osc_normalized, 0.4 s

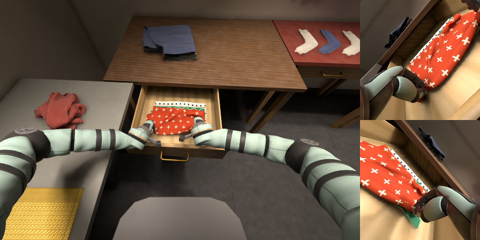R 505 -77 674, 11 -1 -99, 99 -7 11, 0, tips 14 37 103, 18 48 105, 4 49 104. L 505 142 645, 12 -1 -99, -99 6 -12, 0, tips 14 -36 103, 18 -46 105, 4 -44 103. Base. Head 0 49. Camera 153 0 1321, 53 0 -85, 0 -100 0

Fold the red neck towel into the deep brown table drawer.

[0.010, -0.011, 0.037, 0.000, -0.012, 0.000, 1.00, 0.000, 0.000, 0.000, 0.000, 0.000, 0.000, 0.000, 0.000, 0.000, 0.017, -0.001, 0.129, 0.000, 0.000, 0.000, 1.00, 0.003, -0.008, -0.007, 0.000, 0.000, 0.000, -0.002, 0.006, -0.002, 0.000, 0.000, 0.000, 0.000, 0.000]
